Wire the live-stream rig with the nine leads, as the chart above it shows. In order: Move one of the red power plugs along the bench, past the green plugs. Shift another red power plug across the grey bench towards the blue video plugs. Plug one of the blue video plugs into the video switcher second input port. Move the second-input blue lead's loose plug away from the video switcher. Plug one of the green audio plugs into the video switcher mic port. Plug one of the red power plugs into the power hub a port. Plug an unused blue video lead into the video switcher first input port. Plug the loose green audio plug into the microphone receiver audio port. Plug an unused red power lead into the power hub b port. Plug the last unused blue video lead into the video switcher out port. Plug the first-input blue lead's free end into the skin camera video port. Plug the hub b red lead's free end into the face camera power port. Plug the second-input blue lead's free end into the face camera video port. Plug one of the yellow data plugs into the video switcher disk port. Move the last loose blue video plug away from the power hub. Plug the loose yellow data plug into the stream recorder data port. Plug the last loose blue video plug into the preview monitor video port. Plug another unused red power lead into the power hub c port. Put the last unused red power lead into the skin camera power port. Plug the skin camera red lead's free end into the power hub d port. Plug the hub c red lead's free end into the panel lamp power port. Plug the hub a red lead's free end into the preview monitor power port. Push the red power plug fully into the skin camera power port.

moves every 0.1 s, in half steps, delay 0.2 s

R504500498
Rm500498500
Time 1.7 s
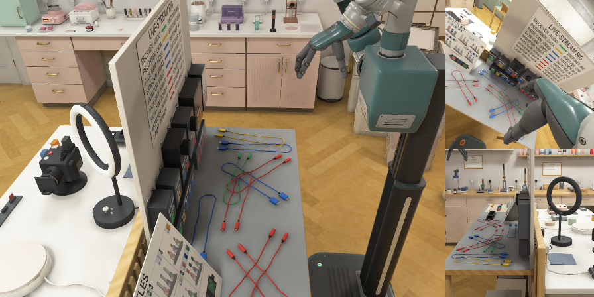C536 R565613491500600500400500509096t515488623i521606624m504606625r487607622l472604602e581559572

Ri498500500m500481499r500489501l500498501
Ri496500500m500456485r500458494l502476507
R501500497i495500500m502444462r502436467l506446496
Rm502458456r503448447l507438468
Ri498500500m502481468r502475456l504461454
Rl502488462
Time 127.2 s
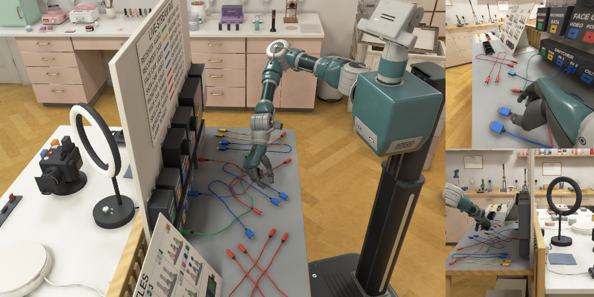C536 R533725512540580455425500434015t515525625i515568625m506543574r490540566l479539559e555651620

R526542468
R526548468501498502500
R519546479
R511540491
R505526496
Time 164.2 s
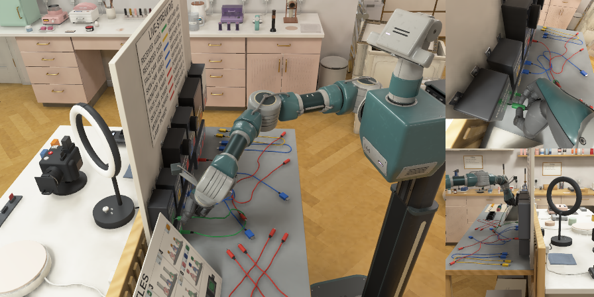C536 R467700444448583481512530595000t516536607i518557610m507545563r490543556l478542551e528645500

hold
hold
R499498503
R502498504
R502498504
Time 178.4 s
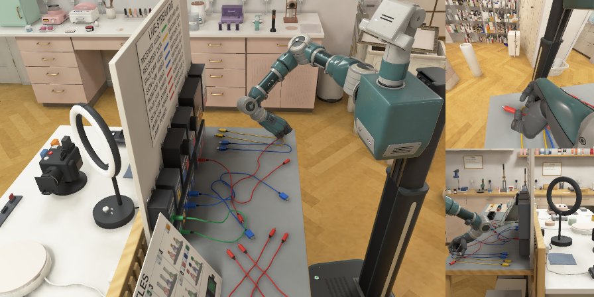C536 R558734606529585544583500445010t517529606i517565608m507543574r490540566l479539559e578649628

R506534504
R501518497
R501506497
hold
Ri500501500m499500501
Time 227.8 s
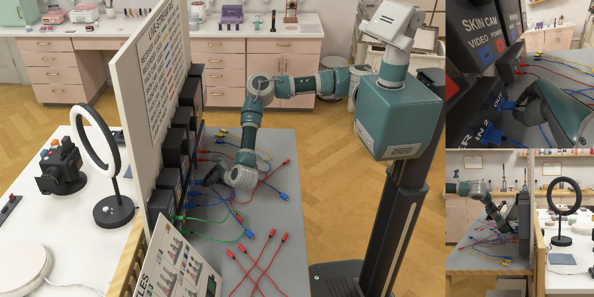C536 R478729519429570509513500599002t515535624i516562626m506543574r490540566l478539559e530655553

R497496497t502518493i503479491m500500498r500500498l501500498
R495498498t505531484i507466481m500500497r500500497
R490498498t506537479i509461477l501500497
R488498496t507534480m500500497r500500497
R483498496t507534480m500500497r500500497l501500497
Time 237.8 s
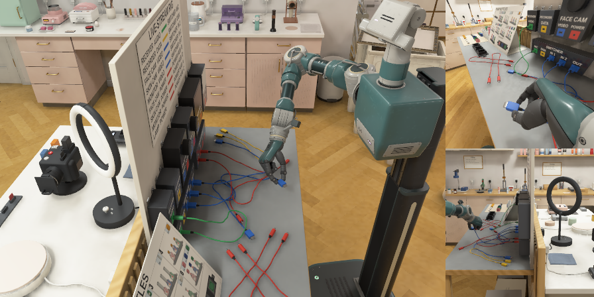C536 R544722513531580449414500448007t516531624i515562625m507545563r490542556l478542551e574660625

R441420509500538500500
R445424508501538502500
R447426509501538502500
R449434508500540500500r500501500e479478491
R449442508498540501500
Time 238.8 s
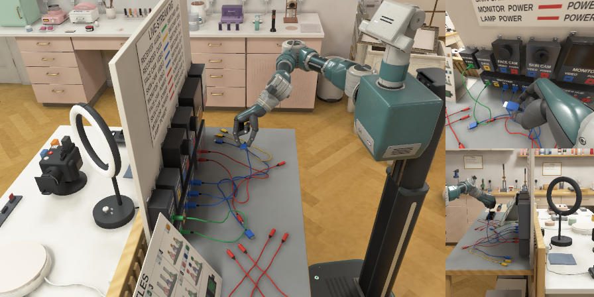C536 R512686518489579440402500518007t516531624i515562625m507545563r490543556l478542551e568652623

R469496504500538500500
R473502503501538502500
R476506504501538502500
R479508502500538500500
R483510501500538500500i502490497
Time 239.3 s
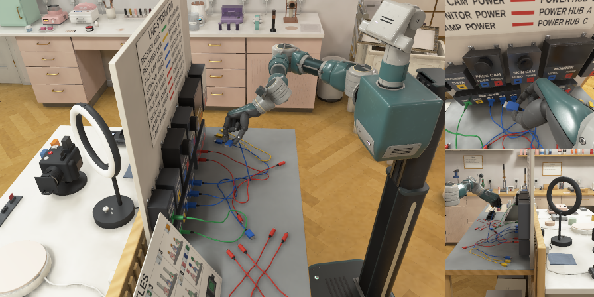C536 R503684520471579446412500548007t516531624i515562625m507545563r490543556l478542551e558652614

R486510502501538502500
R489508500501540502500
R491506499500540500500e464488454
R495506498500538500500e466470456
R497504499502538499500t501510498e467464451
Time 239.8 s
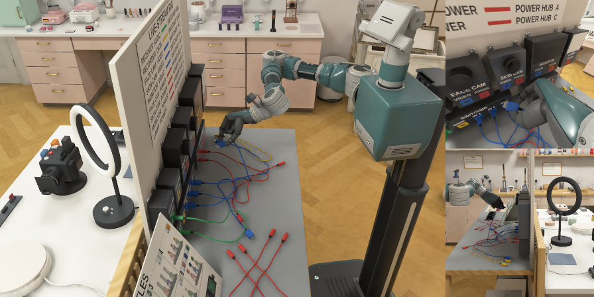C536 R497687522454579460435500576007t516531624i516562625m507545563r490543556l478542551e547654603

R500504500502538499500t501509498
R501504497500538500500
R504506498500538500500
R504504498501538502500
R506502498501538502500e483414442
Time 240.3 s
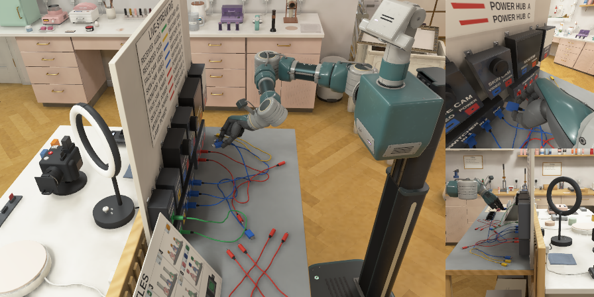C536 R496689523442579480468501595007t516531624i516562625m507545563r490543556l478542551e539649590

R506504498500538500500t501510497
R501508497500538500500t501512496i501487495e489454446
R481524501500530500500t501509498i501491497e492466454
R458534502500520500500t501509497i502490496e494472459
R450532504t501510497i502490497e497478467
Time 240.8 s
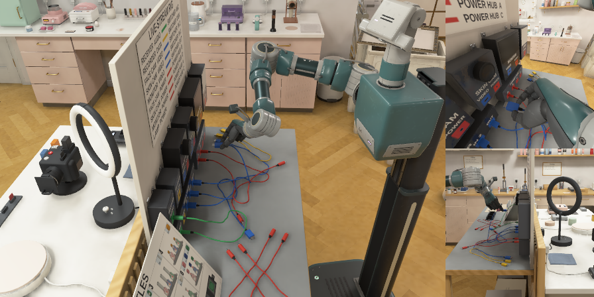C536 R495691524438578502502500600006t516531624i515561625m507545563r490543556l478542551e534635575

R451518503t501513496i502488496e499482477
R470506502500500500500t501515495i502486495e500486485
Re500494494
Rt501512497i502488496
Rt500508498i501491497
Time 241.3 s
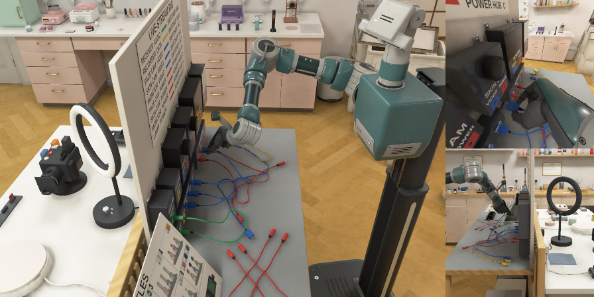C536 R484697525439579506509500600006t516532624i516561625m507545563r490543556l478542551e534629567

R501500497
R492500497504500498500
R481502497506500498500
R475502497
R476500499
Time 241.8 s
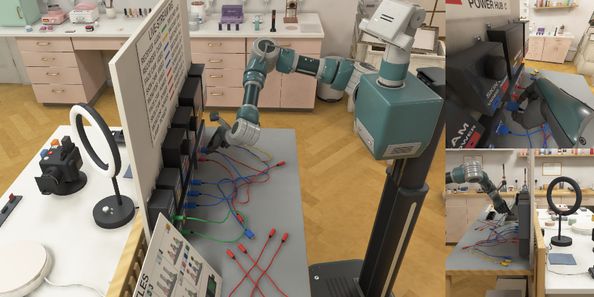C536 R483697525439579507509498600007t516531624i516561625m507545563r490543556l478542551e533629567

R483498501
R489498500
R494500500502500504500
R498500501501500508500
R500500500501500508500t502510497
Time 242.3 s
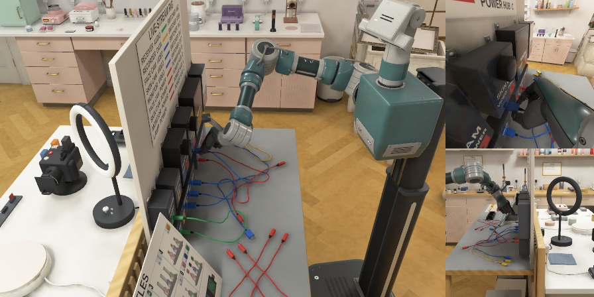C536 R477697525439579507509498600007t516531624i516561625m507545563r490543556l478542551e533630565

Rt502513496i502488496
Rt503515495i502485495
Rt503517495i503483494
Rt504520493i504480492
R500498500t504521492i504479491
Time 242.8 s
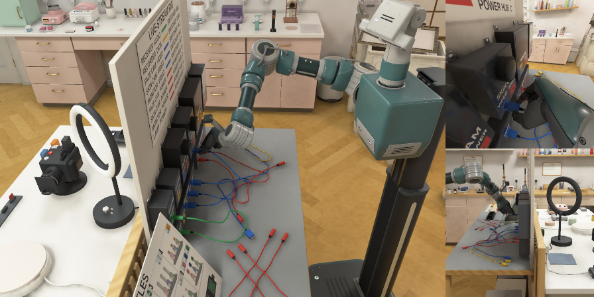C536 R477697525436577508509497600006t515532624i515561625m507545563r490543556l478542551e533630565

R499500503
hold
hold
R499498498
hold
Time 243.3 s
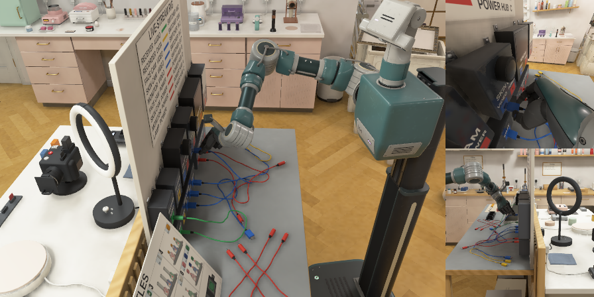C536 R477697526436577508509497600005t515532623i517561624m507545563r490543556l478542551e533630565

hold
R493498499
R488498496t506531486i505470485
R487498495t507533485i506467483
R489498494t508534484i507466482
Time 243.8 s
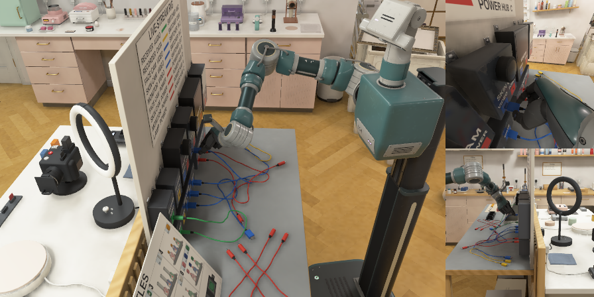C536 R477697526436577508509497600005t515532623i516561625m507545563r490543556l478542551e533630565

hold
hold
Rt508532485i507468484
R491500499t508529488i506471487
Rt507526489i505473488
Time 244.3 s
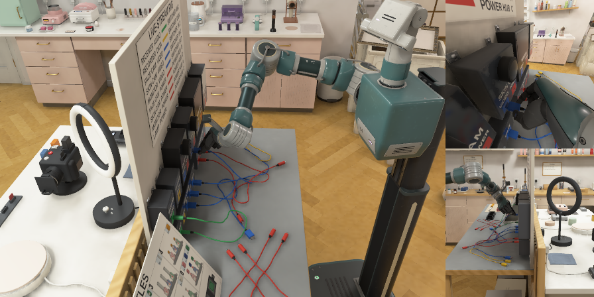C536 R476697525437577508509497600005t514533623i515561624m507545563r490543556l478542551e533631564

Rt507524490i505474489
R491498499t506523491i504475490
Rt506522492i504476490
Rt506521492
Rt502518493i493480491
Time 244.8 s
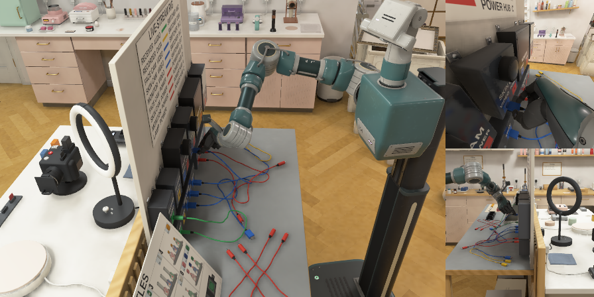C536 R476697525437577508509497600005t515533623i517562625m507545563r490543556l478542551e533631564

Rt501509497i492493497
Rt502503500i495497499
Rt505505499i500493497
Rt504493505i497506504m499499511r500497510l501497509
Rt504496504i498505503
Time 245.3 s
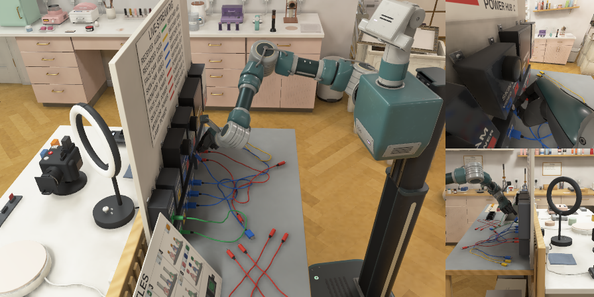C536 R474697525436577508509497600000t511545620i518551622m507545563r490543556l478542551e533631564

Ri499503503
Rt502503501i500497501
Ri501496500m500500501
Rt501506498i501493497
Rt502516494i503484493m500500497r500500497l500500498
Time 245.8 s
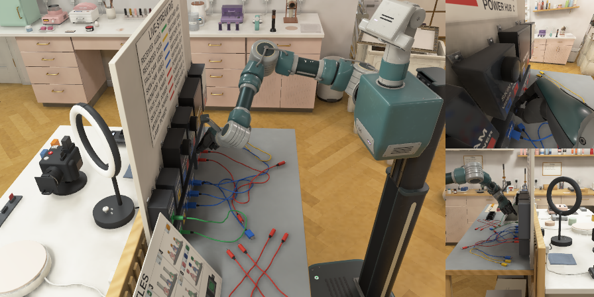C536 R474697525436577508509497600000t515541625i516554626m506543574r490540566l479539560e533630564

R512500497i503484494r500500498
R537498495t501506497i501493497m500500499l500500499
R560504488500504500500t501493500i499506500m500500502r500500501l500500501e501490493
R575518473499514498500t500487500i498512500m500500503r500500502e497490462
R574532454499524498500i498512501e494494429
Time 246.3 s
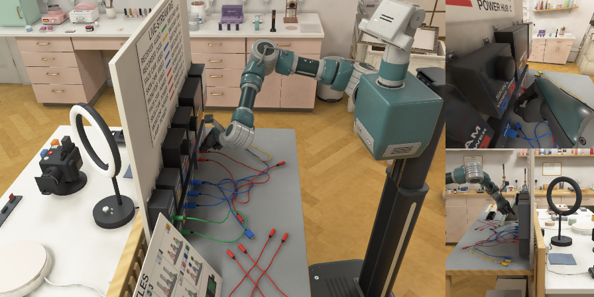C536 R479697525436577508509497600000t515542624i518552625m506543572r490540564l479539558e533630565

R567542442497532497500e491516417
R558550441497536497500i499503500
R548556448497532497500
R531556461497524497500
R513554479497514499500
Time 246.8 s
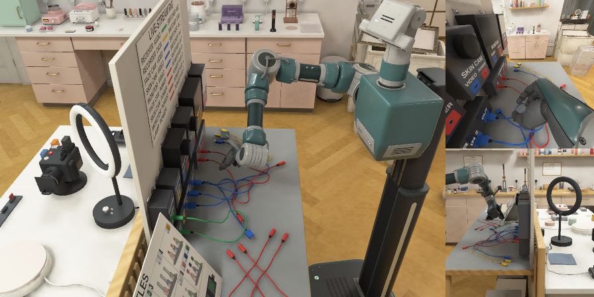C536 R495706515441578520531499595008t515530624i516564626m506544574r490540566l478539559e532632549

R499544492
R497524499500502500500
hold
hold
R487512505t500501500i500499500
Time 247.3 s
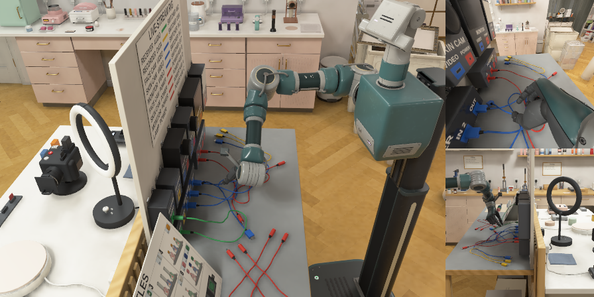C536 R499718510444579527543500590009t515530624i516564626m506544574r490540566l478539559e531643541

R470528510500502500500t500503499i500497499
R464540513500504500500t501510497i501490497m500500498r500500498l501500499
R470540510500504500500t500501500i499499500m501500500r500500501l501500500
R485538506t501507498i501493498m500500498r500500499l500500499
R498530501t501513496i502487495m500500497r500500497l500500498
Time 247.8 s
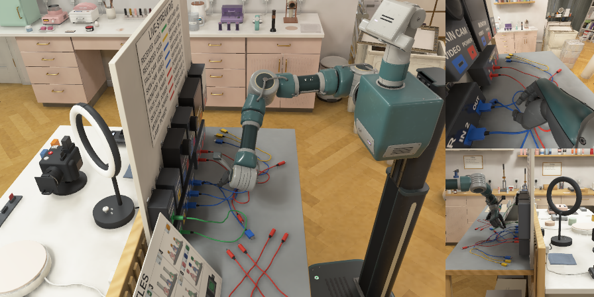C536 R492725512445579528545500589000t515535622i516558624m506544573r490540565l479539559e531647540

R502518499t500497501i500504501m500500501r500500501l500500501
Rt500499501i500501501m500500501r500500501l500500501
Rt499491503i498509503m500500502
Rt499495502i499504502m500500501r500500501l500500501
Rt499499501i499501501
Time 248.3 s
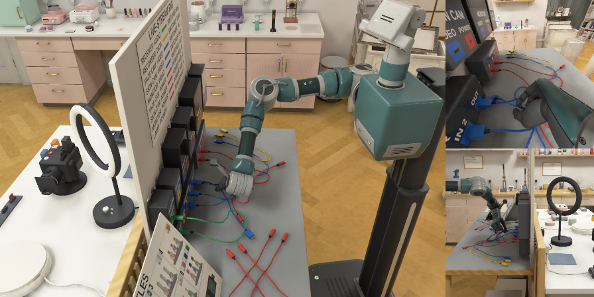C536 R491730513445579528545500589000t516537623i516558624m506543573r490540566l479539559e531651539

Rt500505500i501494500
R504496498t500506500i501493500
Rt500505500i501494500
Rt500505500i501494499
Rt500505500i501493499
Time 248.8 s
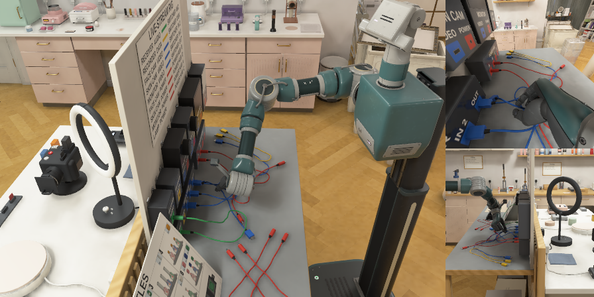C536 R491730513445579528545500589000t515536624i516557626m507543574r490540566l479539560e531651539

Rt500505500
Rt500507499i501493498
R502496499t500507499i500495499
R499476503t500507497i501492497r500500499
R499454507500498500500t502515494i503483494m500500497r500500497l501501498
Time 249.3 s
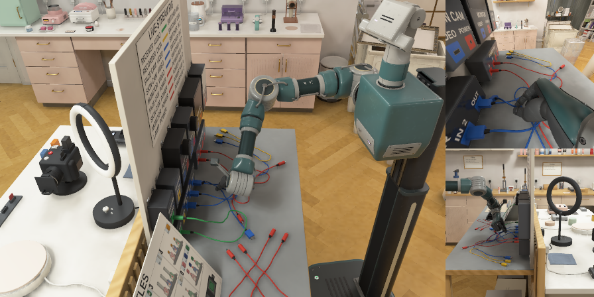C536 R491730513445579528545500589000t515540625i516554626m507543574r490540566l479539560e531651539

R500432511500490500500t503524490i505476490
R502420510500484500500t502526489i504477489m500500497r500500497l501500497
R502422510500482500500m500500497r500500497l500500497
R504438509500482500500m500500497r500500497
R503464503i504476489m500500497r500500497l500500498
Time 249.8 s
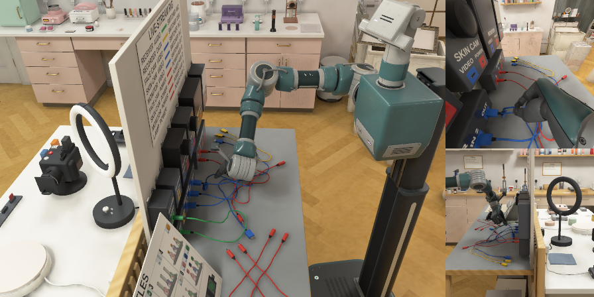C536 R490717515443579524539500592000t515539625i516552626m507543571r490540563l479540558e531641545

R502486499m500500497r500500497l501501498
Rm500500497l501501498
Rm500500497r500501497l500501498
Rm500500497l500500498
R504498498l500500498
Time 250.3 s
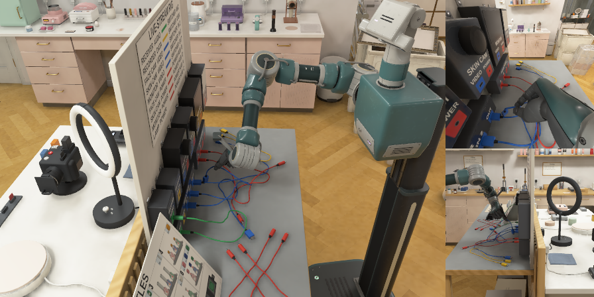C536 R490709516442579519532500595000t515540625i517552626m507544566r491540559l479540554e531634549

R510492498500498500500m500501498r499501499l500501499
R520480496500494500500l500501499
R533472495500490500500m500501499r499502499
R541470494500484500500
R543478493500478500500
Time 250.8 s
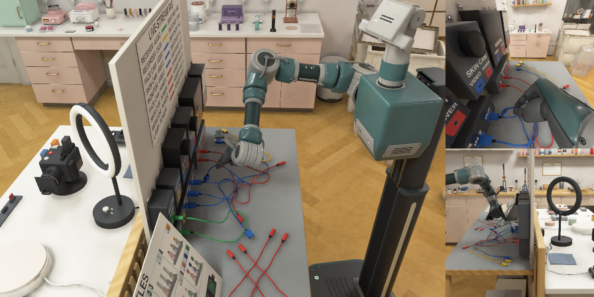C536 R493706515441579518529500596000t515540625i517552626m507545563r490541557l478541551e531633550

R537488491500474500500
R533498491500474500500
R528502490500474500500
R528502490502474499500
R531500491502474499500
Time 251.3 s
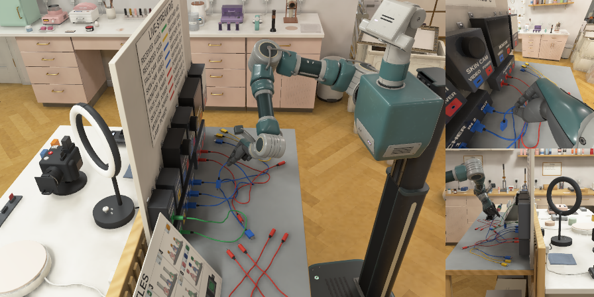C536 R502703513439579504508500600000t515540625i517552626m507545563r490542556l478541551e533627554

R531500491500472500500
R529500492500472500500
R528500490500474500500
R530500490500474500500e505482507
R530500490500472500500
